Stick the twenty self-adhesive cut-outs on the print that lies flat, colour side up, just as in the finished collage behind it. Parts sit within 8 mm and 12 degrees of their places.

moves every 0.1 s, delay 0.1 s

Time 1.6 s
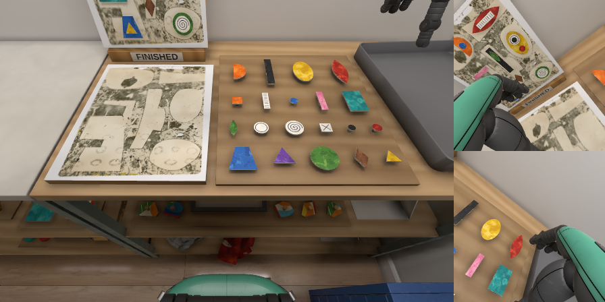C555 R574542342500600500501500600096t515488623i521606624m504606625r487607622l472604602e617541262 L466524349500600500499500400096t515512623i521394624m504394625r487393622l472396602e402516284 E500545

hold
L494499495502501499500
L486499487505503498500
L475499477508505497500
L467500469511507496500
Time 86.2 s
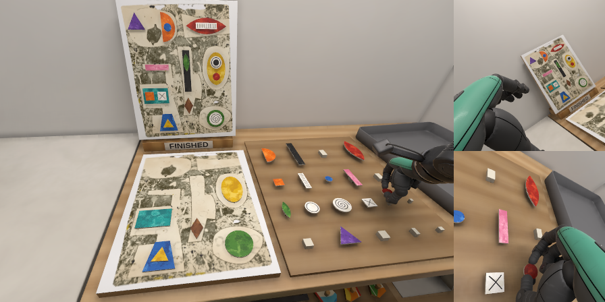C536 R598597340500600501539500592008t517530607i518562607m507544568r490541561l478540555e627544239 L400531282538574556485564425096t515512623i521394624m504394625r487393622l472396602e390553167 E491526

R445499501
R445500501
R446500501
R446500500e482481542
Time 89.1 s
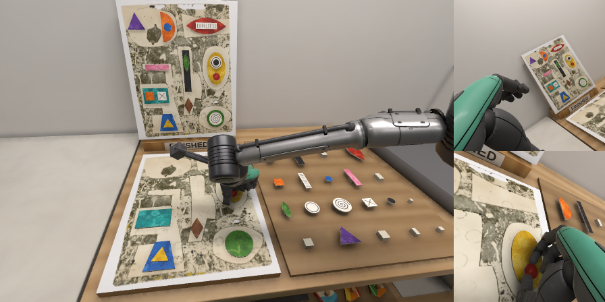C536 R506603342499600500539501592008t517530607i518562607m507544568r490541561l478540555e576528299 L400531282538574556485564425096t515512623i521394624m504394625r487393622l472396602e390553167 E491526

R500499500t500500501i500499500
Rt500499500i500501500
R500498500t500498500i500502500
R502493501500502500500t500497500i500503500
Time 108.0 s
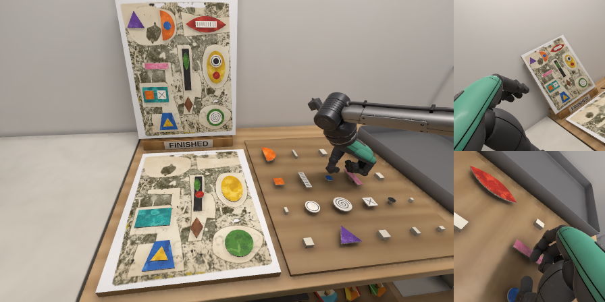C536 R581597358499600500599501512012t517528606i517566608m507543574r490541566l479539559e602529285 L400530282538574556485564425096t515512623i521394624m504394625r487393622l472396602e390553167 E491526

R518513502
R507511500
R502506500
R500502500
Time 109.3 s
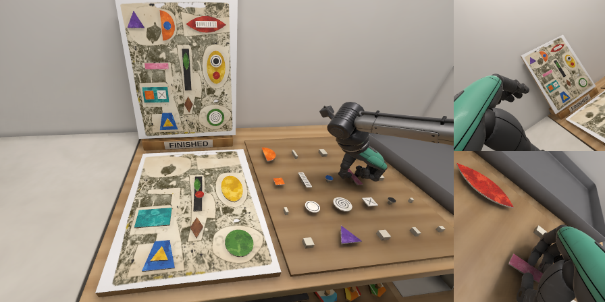C536 R591602359499600500599501512004t517532606i518559608m507543574r490541566l479539559e605532283 L400530282538574556485564425096t515512623i521394624m504394625r487393622l472396602e390553167 E491526

Rt500500499i500498498m500500498r500500498l500500499
Rt500503499i500498498m500500497r500500497l500500497
Rm500500497r500500497
Rm500500497r500500497
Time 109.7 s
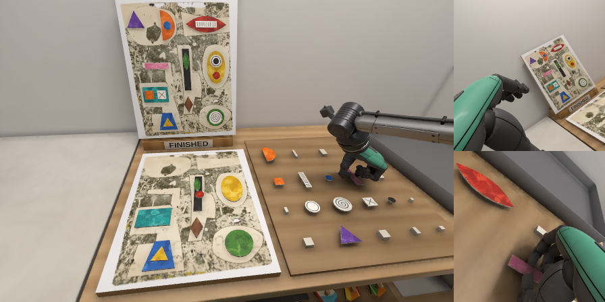C536 R591602359499600500599501512005t517531606i518559607m507543572r490540564l479539558e605532283 L400530282538574556485564425096t515512623i521394624m504394625r487393622l472396602e390553167 E491526

R500499500r500501498l500501499
R500497500t500501499r500501498l500501499
R498491499500499500500
R493486499500496500500e501493498
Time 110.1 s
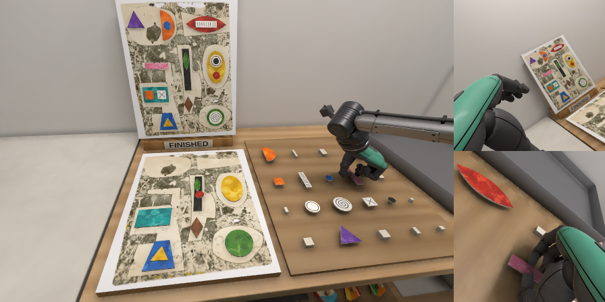C536 R591601359499600500599501512004t517532606i518559608m507543569r490541561l478540555e605532283 L400530282538574556485564425096t515512623i521394624m504394625r487393622l472396602e390553167 E491526

R479486497500492500500e499490499
R464490495500487500500
R453494494500484500500
R447497494500482500500
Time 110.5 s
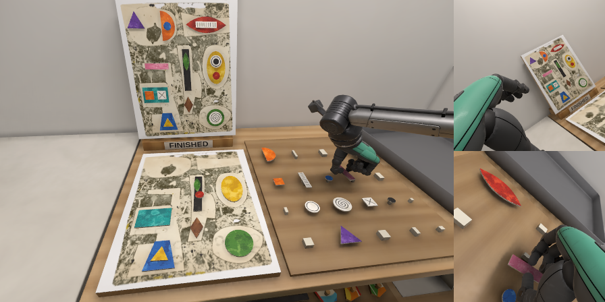C536 R580597358499600500596500526004t517532606i518559608m507543569r490541561l478540555e604529283 L400530282538574556485564425096t515512623i521394624m504394625r487393622l472396602e390553167 E491526

R444500493500481501500e487494510
R444500493500481501500
R445499493500481500500
R444500493500481500500
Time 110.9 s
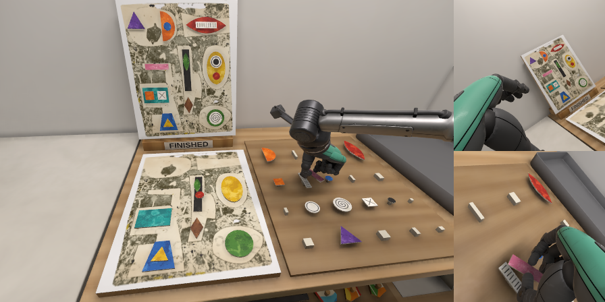C536 R557596355499600500586500551004t517532606i518559608m507543569r490541561l478540555e599527287 L400531282538574556485564425096t515512623i521394624m504394625r487393622l472396602e390553167 E491526

R444501493499481500500e477495514
R444500493500481501500e476493513
R445499493500481501500
R445499493500481501500
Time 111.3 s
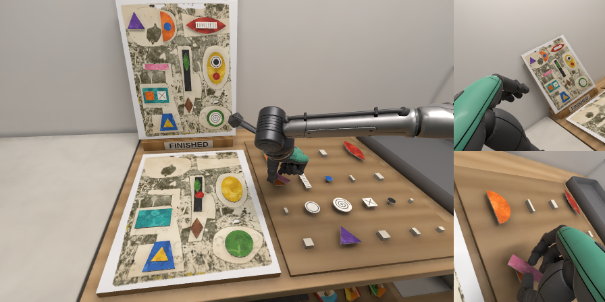C536 R536597352499600500571500571004t517532606i518559608m507543569r490541561l478540555e590525293 L400531282538574556485564425096t515512623i521394624m504394625r487393622l472396602e390553167 E491526

R444500494500481500500
R444500494500481500500e470498511
R444500493500481501500e470496509
R445499493500480501500
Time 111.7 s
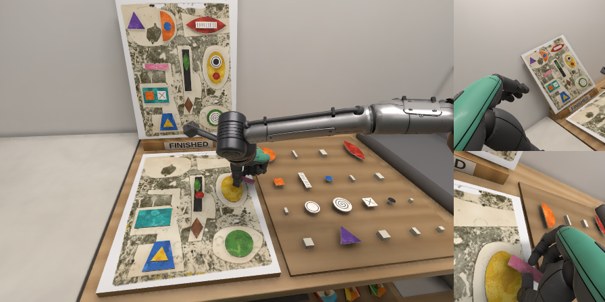C536 R512597350500600500548500588004t517532606i518559608m507543569r490541561l478540555e577525298 L400531282538574556485564425096t515512623i521394624m504394625r487393622l472396602e390553167 E491526

R445499493500481500500
R445499493500481500500e467503506
R444501493500481501500e466502504
R445501493501481501500e466504503
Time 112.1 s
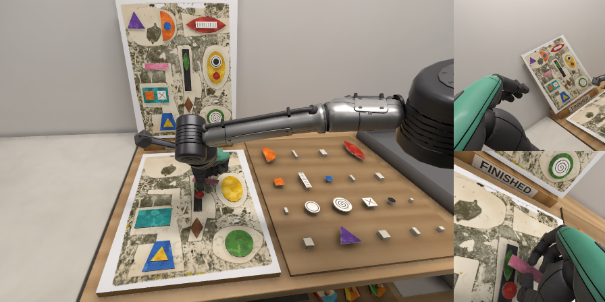C536 R486596346500600499518501598004t517532606i518559608m507543569r490541561l478540555e563526301 L400531282538574556485564425096t515512623i521394624m504394625r487393622l472396602e390553167 E491526

R449504493501482501500e470505501
R456508494500484501500
R470511496500488501500
R484515498500493501500
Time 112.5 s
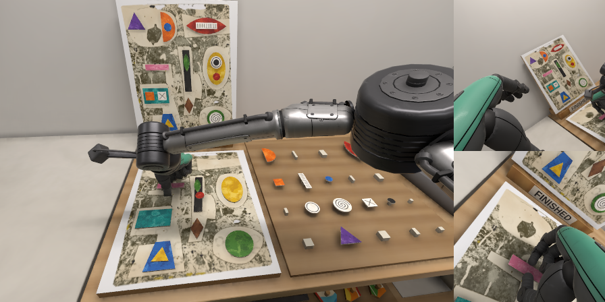C536 R467598344500600500496500600004t517532606i518559608m507543569r490541561l478540555e550528302 L400531282538574556485564425096t515512623i521394624m504394625r487393622l472396602e390553167 E491526

R495512500500497501500
R500507500500499500500
R501503500
hold
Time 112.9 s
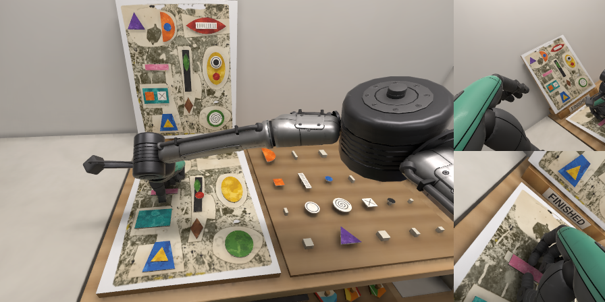C536 R463603343500600499489501599004t517532606i518559608m507543569r490541561l478540555e547531302 L400531282538574556485564425096t515512623i521394624m504394625r487393622l472396602e390553167 E491526

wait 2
Ri500499500
R500500500t500500501i500500501
Rt500499500i500501500
R501498500t500498500i500502500
R502492500t500497500i500503500
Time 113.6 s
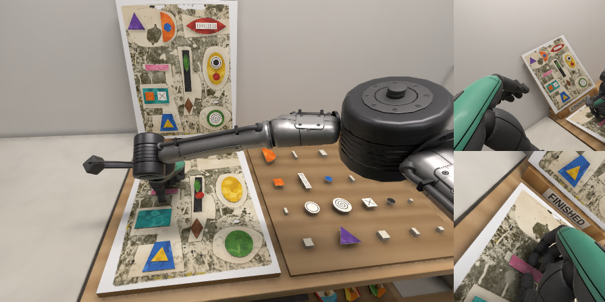C536 R463603344500600499489500599004t517532607i518559608m507543569r490541561l478540555e547531303 L400531282538574556485564425096t515512623i521394624m504394625r487393622l472396602e390553167 E491526

R505485500t500495500i499505500m500500501r500500501l500500501
R518484499t500492501i499509500m500500503r500500502l500500502
R534487498m500500504e534486499
R547492498t499497500r500500502l500500502e545487497
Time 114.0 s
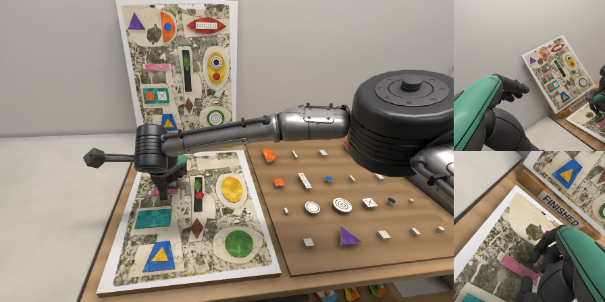C536 R466599343500600499489500599013t517526607i517566608m507543570r490541562l478540556e551529302 L400531282538574556485564425096t515512623i521394624m504394625r487393622l472396602e391553167 E491526

R554497498m499500502r500500502e551492494
R556499498500500500500e554495490
R556500497m500500501r500500502e553496486
R556500496r500499501l501499501
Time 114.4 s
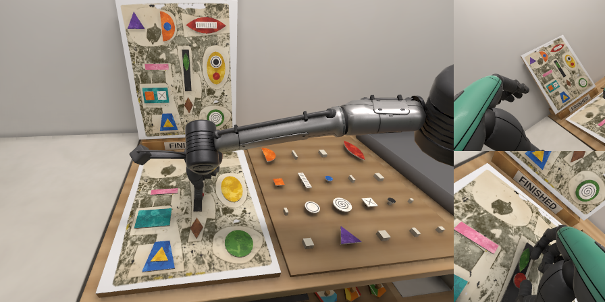C536 R487596342499600500489500599019t517523607i517570608m506543573r490541564l478540558e571525300 L400531282538574556485564425096t515512623i521394624m504394625r487393622l472396602e390553167 E491526

R556500497r500499501
R556500497r500499501
R556500497e548504470
R556500497e545503466
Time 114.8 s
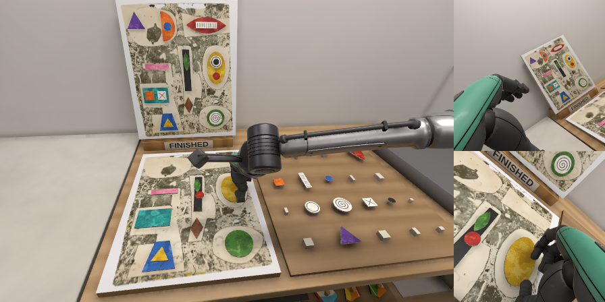C536 R508596341499600500489499599019t516523607i517570608m506543574r490540566l479539559e593526291 L400531282538574556485564425096t515512623i521394624m504394625r487393622l472396602e390553167 E491526

R556500497
R556500497
R556500497
R556500497500499500500
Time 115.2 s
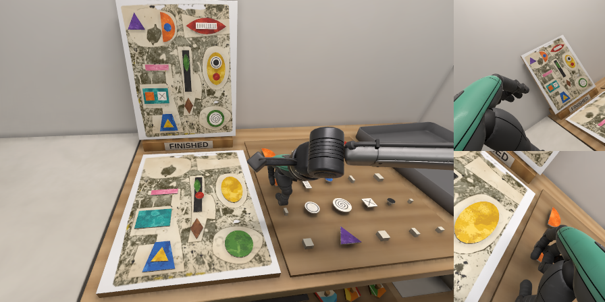C536 R535597340499600501489499599019t516523607i517570608m506543574r490540566l479539559e612530275 L400531282538574556485564425096t515512623i521394624m504394625r487393622l472396602e390553167 E491526

R556500497
R555500497
R555500497
R556500497
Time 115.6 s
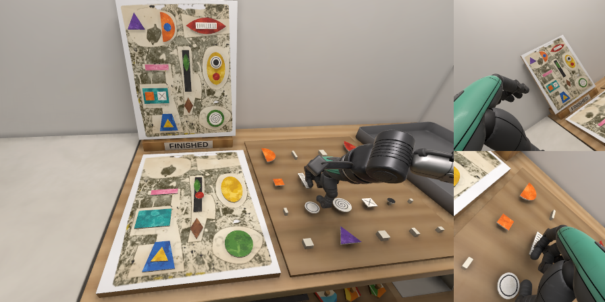C536 R558596338499600501488499599019t516523607i517570608m506543574r490540566l479539559e623538255 L400531282538574556485564425096t515512623i521394624m504394625r487393622l472396602e390553167 E491526

R555501497e507518461
R551503497e504517469
R545506498e502513476
R532510499e501507484
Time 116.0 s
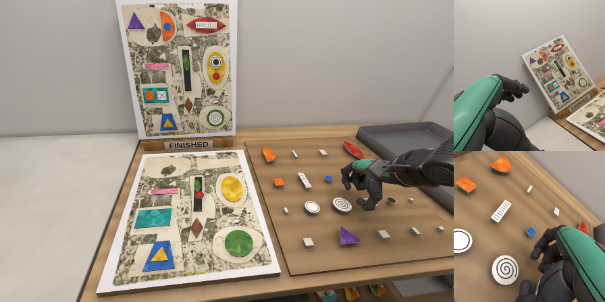C536 R581597337499600501488499599019t516523607i517570608m506543574r490540566l479539559e627545238 L400531282538574556485564425096t515512623i521394624m504394625r487393622l472396602e390553167 E491526

R518513499
R507511499
R502507500
hold
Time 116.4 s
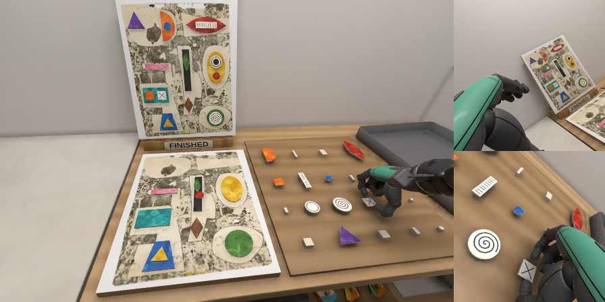C536 R590601336499600501488499599019t516523607i517570608m506543574r490540566l479539559e627547234 L400531282538574556485564425096t515512623i521394624m504394625r487393622l472396602e390553167 E491526

hold
hold
R499500500t501505500i500495500
hold
Ri501495500
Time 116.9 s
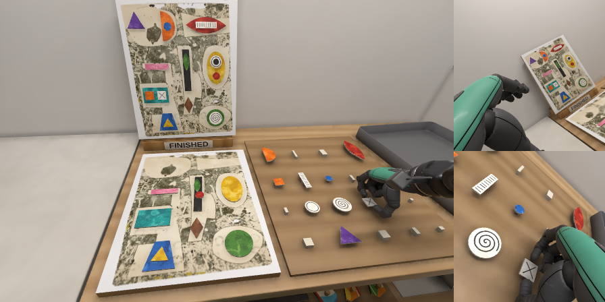C536 R591602337499600501488499599015t517525607i517568608m506543574r490540566l479539559e627546234 L400531282538574556485564425096t515512623i521394624m504394625r487393622l472396602e390553167 E491526

Rt500502500i500495500
Ri500495500
Rt500498499i500499499
Rt500500499i500498499m500500498r500501498l500500499
Rt500500499i500499498m500500497r500500497l500500498
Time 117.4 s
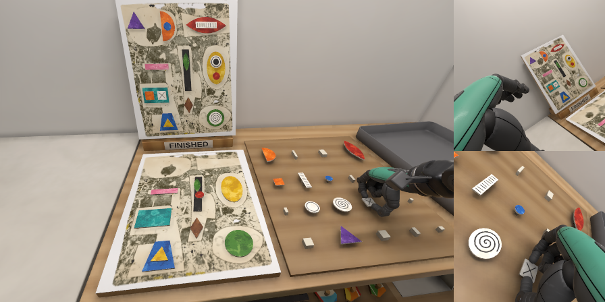C536 R591602337499600501488499599011t517528607i518564609m507543574r490540566l479539559e627546234 L400531282538574556485564425096t515512623i521394624m504394625r487393622l472396602e390553167 E491526

R500499500t500503499i500497499m500500497l500500497
R500498500m500500497r500500497
R499494500l500501498
R496488499t500501499m500500498
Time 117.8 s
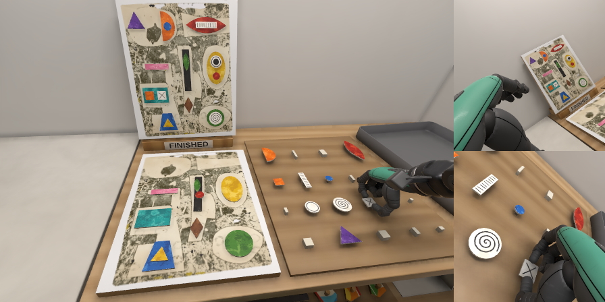C536 R591602337499600501488499599011t517528606i518564608m507543571r490540563l479539557e627546234 L400531282538574556485564425096t515512623i521394624m504394625r487393622l472396602e390553167 E491526

R487487498r499501499
R473489497
R460493496
R451496495
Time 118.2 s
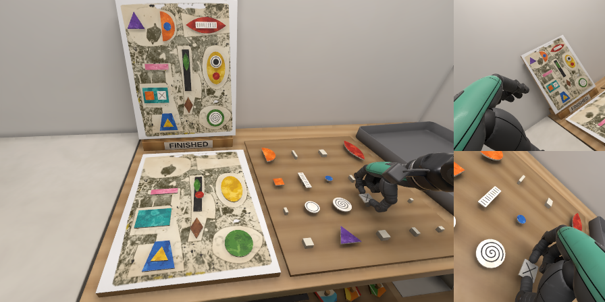C536 R587598336499600501488499599011t517528606i518564608m507543569r490541561l478540555e627545236 L400531282538574556485564425096t515512623i521394624m504394625r487393622l472396602e390553167 E491526

R447499494
R446500494
R446500494
R446499495e486480544
